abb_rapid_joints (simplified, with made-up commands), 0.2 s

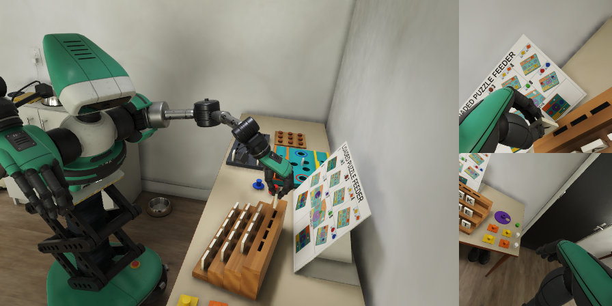R joints 32 115 24 107 113 -85 26, 438 -349 366, 0 0 -100, 100 0 0, 96, tips 15 -12 123, 21 106 124, 4 106 125, -13 107 122, -28 104 102. L joints 117 25 -85 66 59 -82 51, 733 156 198, 5 11 -99, -97 -22 -8, 3, tips 15 -37 124, 24 -55 126, 6 -56 125, -10 -42 56, -22 -41 51. Torso joints 132. Base. Camera 972 -601 755, -42 77 -48, 86 51 7
T_ROB_R: MoveAbsJ [32.4,114.9,24.5,107.1,112.8,-85.1,25.7], v10, fine, tool0;
T_ROB_R: g_MoveTo 96.0;
T_ROB_R: Set_thumb [14.9,-12.0,123.1];
T_ROB_R: Set_index [21.1,105.6,124.2];
T_ROB_R: Set_middle [3.9,106.3,125.3];
T_ROB_R: Set_ring [-12.6,106.7,121.6];
T_ROB_R: Set_little [-28.2,104.4,102.2];
T_ROB_L: MoveAbsJ [117.0,25.1,-84.6,66.1,58.9,-81.8,51.5], v10, fine, tool0;
T_ROB_L: g_MoveTo 3.1;
T_ROB_L: Set_thumb [14.8,-37.3,124.4];
T_ROB_L: Set_index [23.7,-54.8,125.6];
T_ROB_L: Set_middle [5.7,-56.1,125.3];
T_ROB_L: Set_ring [-10.4,-42.0,56.0];
T_ROB_L: Set_little [-21.9,-41.0,51.3];
Set_torso [132.0];
Set_base [0.0,0.0,0.0];

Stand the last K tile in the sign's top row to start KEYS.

T_ROB_R: MoveAbsJ [32.5,115.0,24.5,107.0,112.9,-85.1,25.7], v10, fine, tool0;
T_ROB_L: MoveAbsJ [116.1,25.3,-87.0,67.1,58.6,-79.5,53.8], v150, fine, tool0;
T_ROB_L: g_MoveTo 0.0;
T_ROB_L: Set_thumb [16.9,-52.5,119.1];
T_ROB_L: Set_index [21.8,-46.1,122.1];
T_ROB_L: Set_middle [5.5,-50.3,122.6];
T_ROB_L: Set_ring [-10.7,-42.3,55.8];
T_ROB_L: Set_little [-21.4,-41.0,51.2];
